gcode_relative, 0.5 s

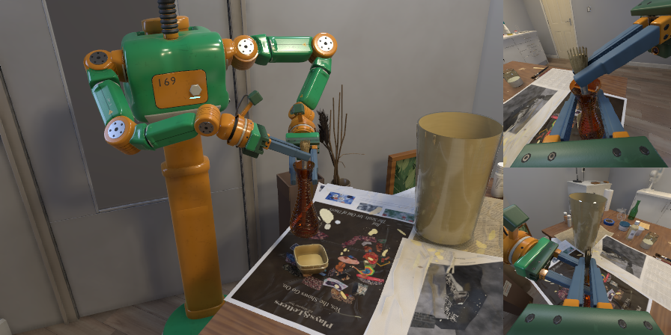R 381 234 270, 15 88 -44, 99 -16 0, 8. L 390 231 213, 88 -32 -35, -34 -94 0, 37. Camera 1212 -83 673, -88 21 -44, 26 96 -6

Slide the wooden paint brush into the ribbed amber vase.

T1 G91 G1 X1.5 Y-1.1 Z-4.7 A0.0 B0.0 C0.0 S0.0
T2 G91 G1 X0.0 Y0.0 Z0.0 A0.0 B0.0 C0.0 S22.0
